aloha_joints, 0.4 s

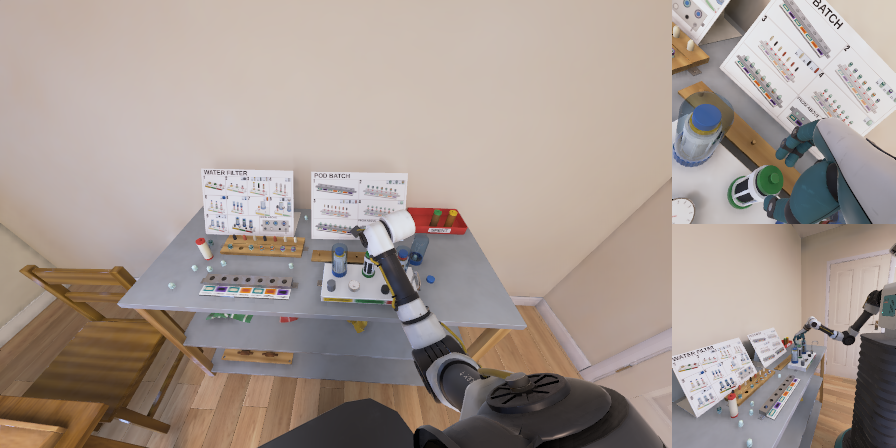R joints 18 19 103 10 -85 17, 518 -351 158, 1 2 -100, 97 -26 0, 41, tips 15 19 125, 24 75 125, 6 74 126, -10 43 57, -22 41 52. Torso joints 461. Base. Head -22 40. Camera 70 -37 723, 71 -29 -64, -38 -93 0
[0.316, 0.336, 1.797, 0.177, -1.477, 0.305, 0.43, 0.015, 0.019, 0.125, 0.024, 0.075, 0.125, 0.006, 0.074, 0.126, -0.010, 0.043, 0.057, -0.022, 0.041, 0.052, 0.461, 0.000, 0.000, 0.000, -0.386, 0.698]

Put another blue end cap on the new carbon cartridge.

[0.345, 0.589, 1.785, 0.485, -1.458, 0.244, 0.50, 0.015, 0.015, 0.125, 0.024, 0.079, 0.125, 0.006, 0.078, 0.126, -0.010, 0.041, 0.063, -0.021, 0.039, 0.058, 0.461, 0.000, 0.000, 0.000, -0.387, 0.698]
